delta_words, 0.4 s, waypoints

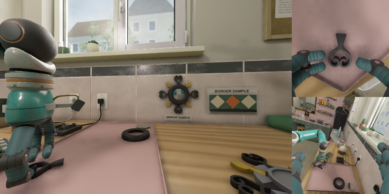R 239 -331 214, -98 7 16, 13 -32 94, 126, tips 0 -75 146, 12 74 147, -12 74 147. L -210 134 191, 0 100 2, 54 2 -84, 48, tips 0 34 130, 12 -31 131, -12 -32 131. Base. Head 6 0. Camera 1002, 0 0 100, 100 0 0

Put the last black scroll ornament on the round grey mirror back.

L down 5 tipaway 0 close 3t500497499i500502500m500503499 B500500500
